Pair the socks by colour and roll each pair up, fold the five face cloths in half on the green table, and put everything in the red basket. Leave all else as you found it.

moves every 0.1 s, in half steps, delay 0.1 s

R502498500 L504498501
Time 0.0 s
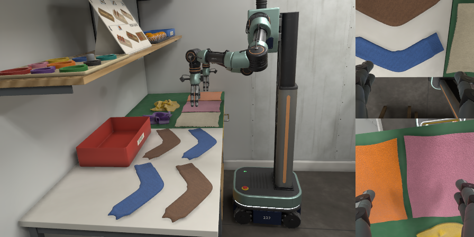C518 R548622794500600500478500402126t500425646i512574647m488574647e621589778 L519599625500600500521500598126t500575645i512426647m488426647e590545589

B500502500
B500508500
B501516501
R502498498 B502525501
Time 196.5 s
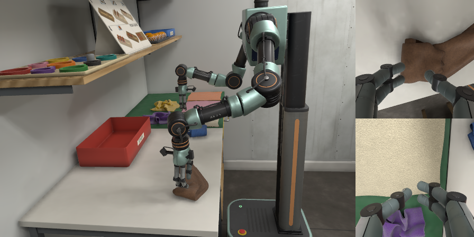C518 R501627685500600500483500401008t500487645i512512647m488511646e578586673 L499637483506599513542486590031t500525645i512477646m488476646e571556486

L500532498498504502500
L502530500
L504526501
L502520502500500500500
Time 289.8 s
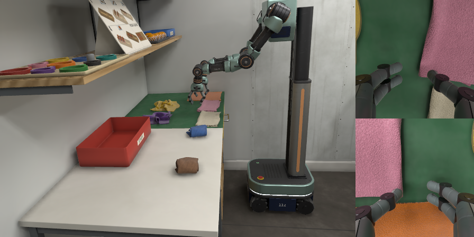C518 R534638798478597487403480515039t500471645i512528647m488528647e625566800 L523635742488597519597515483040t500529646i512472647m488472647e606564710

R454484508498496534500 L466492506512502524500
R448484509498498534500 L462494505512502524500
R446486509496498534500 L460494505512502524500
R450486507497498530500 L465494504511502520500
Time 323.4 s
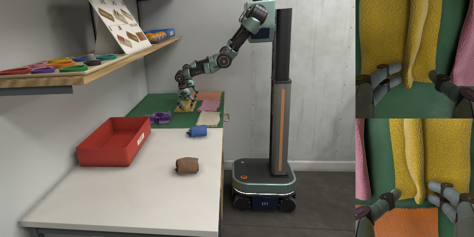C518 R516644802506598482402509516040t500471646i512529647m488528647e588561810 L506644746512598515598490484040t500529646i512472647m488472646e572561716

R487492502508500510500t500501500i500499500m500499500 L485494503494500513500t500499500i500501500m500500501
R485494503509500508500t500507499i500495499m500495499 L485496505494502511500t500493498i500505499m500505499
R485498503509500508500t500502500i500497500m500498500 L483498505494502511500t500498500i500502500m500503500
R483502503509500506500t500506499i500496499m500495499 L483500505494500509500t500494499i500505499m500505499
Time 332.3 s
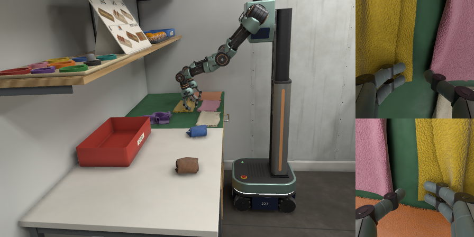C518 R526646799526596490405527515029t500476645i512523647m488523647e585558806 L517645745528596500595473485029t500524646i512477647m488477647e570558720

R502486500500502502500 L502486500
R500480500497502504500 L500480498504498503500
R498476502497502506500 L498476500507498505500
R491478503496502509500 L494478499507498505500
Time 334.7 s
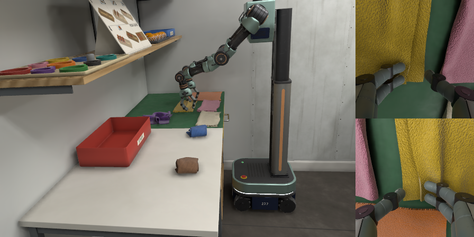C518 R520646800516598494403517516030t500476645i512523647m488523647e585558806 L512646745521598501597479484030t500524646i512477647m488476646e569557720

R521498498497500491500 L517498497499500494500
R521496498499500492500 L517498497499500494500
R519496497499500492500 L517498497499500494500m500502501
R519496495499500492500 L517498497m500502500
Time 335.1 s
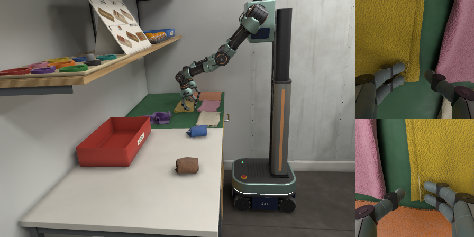C518 R523646800521598492404522516030t500476645i512523646m488523646e585559806 L514646745524597501596477484031t500524646i512476647m488476647e570558720

R517496497499500494500 L516498499499500496500
R515498497499500496500i500500501m500499501 L514498499499500496500m500503500
R511498498499500496500 L513498498501500496500
Li500502500
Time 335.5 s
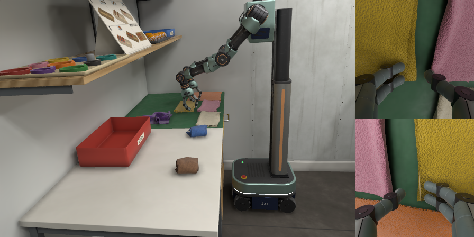C518 R527646799526596492405527516030t500476645i512523646m488523646e586559806 L517646745527596500595473485030t500524646i512476647m488476647e571558720

Li500502499
Lm500501499
Ri500499500
R506498501t500495500i500503500m500503500 Lt500503500i500497500m500497500
R506492501498500502500i500505500m500505500 L502490498502498500500t500505500i500494500m500494500
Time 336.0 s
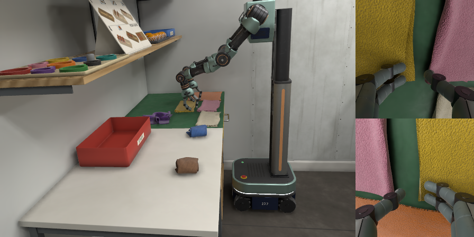C518 R527646799527596492405528516030t500476645i512523647m488523647e585558806 L517646745528596500595473484029t500524646i512478646m488478646e571559720

R504482503493500503500i500505499m500506499 L500482498504498501500i500494500m500493500
R499468506489502506500t500498500i500505499 L498468498510496502500i500495500m500493500
R493460507486502512500i500502500m500503500 L492458499515496505500i500498500m500497500
R481462507486502520500i500500501m500500501 L481464503520498514500
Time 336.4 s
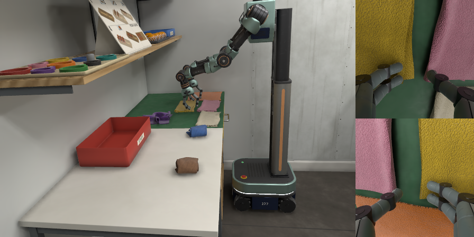C518 R527642799524596487405526515040t500472645i512528646m488528646e589562806 L517642744527596504595474485039t500529646i512472646m488472646e573561719

R466468506488502524500m500499500 L466470506521498520500m500501500
R450474509487502528500i500499500 L454476510520498524500
R441480510489502528500 L444480516520498524500
R441482510490502531500 L446484517516498523500
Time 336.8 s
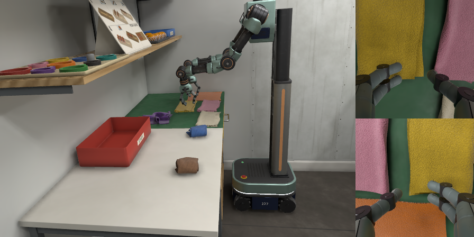C518 R520636801508597477402512515040t500471645i512529647m488528647e593565809 L510636746515597519598488484040t500529646i512472646m488471646e577565715

R450484507492500531500 L453484514512498523500
R457486504494500532500 L459486515510500524500
R461488503496500532500 L465488514508500524500
R461490501498500532500 L465490516508500522500
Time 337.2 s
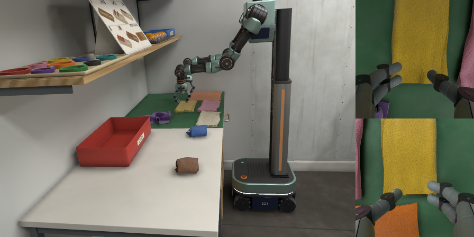C518 R508633802489595472401493515040t500471645i512528647m488528646e594566811 L500633749500596528599504484040t500529646i512472646m488472646e576564714

R461490501498498532500 L465492516506500521500
R465494500499498528500 L467494514505500519500
R473496503500500520500 L476496512503500515500
R484496501500500514500 L484494507504500511500
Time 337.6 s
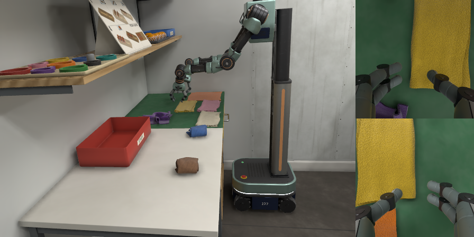C518 R498631802467590471406469514040t500471645i512528647m488528646e597567812 L491632753484593533596521485040t500529646i512472646m488472646e576564715

R492496501498500510500 L493496503503500507500
hold
hold
L502498500
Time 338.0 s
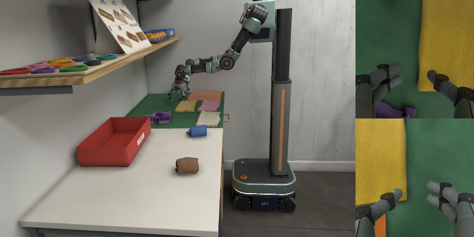C518 R495631803460587470408463515040t500471645i512528647m488528646e598568812 L488632754480592534595527485040t500529646i512472646m488472646e576564715

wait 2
B501506500
B502517500
R501498496 B503530500
B503541500
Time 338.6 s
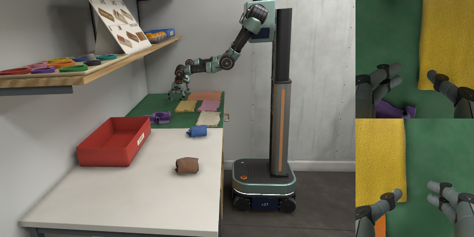C518 R495631801460586469408462515040t500471645i512528647m488528646e597568809 L487631753479592534595527485040t500529646i512472646m488472646e575564712

B504551501
B505559501
B506564500
B506566500
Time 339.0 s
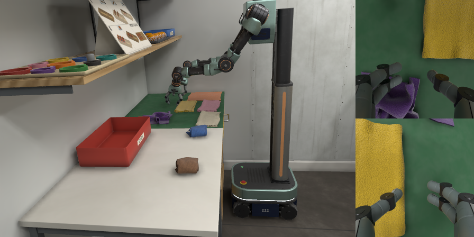C518 R490631780460586470408463514040t500471645i512528647m488528646e592568789 L482632732479592534595527485040t500529646i512472646m488472646e570564692

B506567500
B506564501
B505559501
B504553501
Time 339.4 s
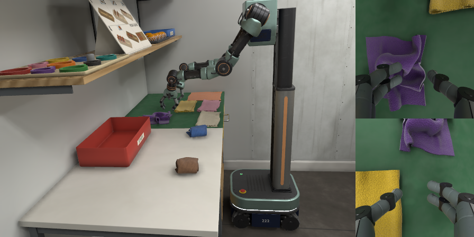C518 R482631753460587470408463514040t500471645i512528647m488528646e585568762 L475632704480592535595527485040t500529646i512472646m488472646e563564665

B504544500
B503535500
B502523500
B501511500
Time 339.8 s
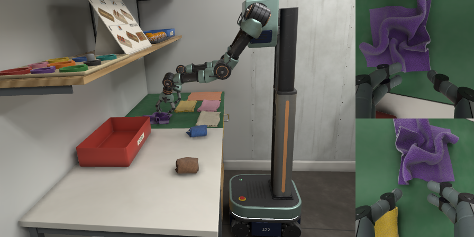C518 R478631733460587470408463514040t500471645i512528647m488528646e580568743 L470632685480591535595527486040t500529646i512472646m488472646e559564646

hold
hold
hold
hold
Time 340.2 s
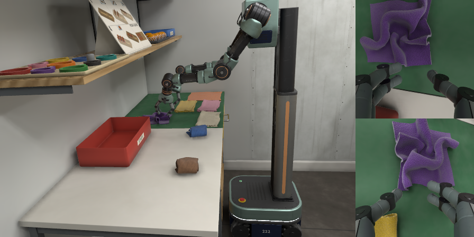C518 R477631731460587470408463514040t500471645i512528647m488528646e579568741 L470632682480592535595527486040t500529646i512472646m488472646e558564643

hold
hold
hold
hold
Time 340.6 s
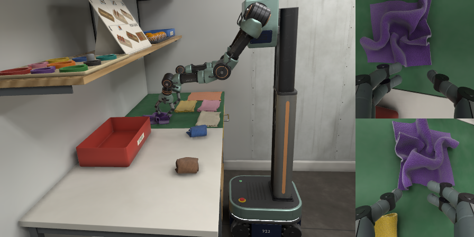C518 R477631731460587470408463514040t500471645i512528647m488528646e579568741 L470632682479592534595527486040t500529646i512472646m488472646e558564643

R504504501500500502500 L503500507500500502500
R505512497499500504500 L504504511499500504500
R505522493499500506500 L505512517501500506500
R504526491499498508500 L504514521501500508500
